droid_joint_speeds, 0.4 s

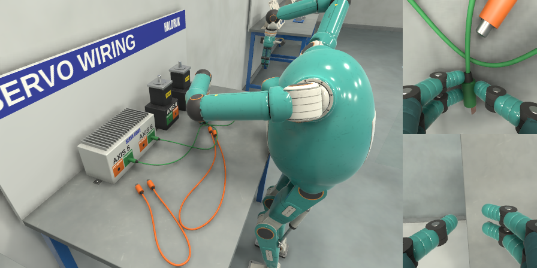R joints 51 131 -50 124 119 -71 -77, 265 -467 195, 1 1 -100, 0 100 1, 27, tips 0 -22 145, 12 21 147, -12 21 147. L joints 82 24 -70 84 76 -84 -44, 459 -39 16, 3 -8 -100, 48 88 -6, 9, tips 0 13 144, 12 -13 145, -12 -14 147. Torso joints 480. Base. Camera 20 980 699, 33 -75 -57, -92 -40 0

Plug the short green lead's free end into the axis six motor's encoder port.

[0.00, 0.01, 0.00, 0.00, 0.00, 0.00, 0.00, 0.79, 0.000, 0.000, 0.000, 0.000, 0.000, 0.000, 0.000, 0.000, 0.000, 0.01, 0.01, 0.01, 0.02, 0.01, -0.01, 0.01, 1.00, 0.000, -0.017, -0.010, 0.000, 0.010, -0.005, 0.000, 0.011, -0.006, 0.000, 0.000, 0.000, 0.000]
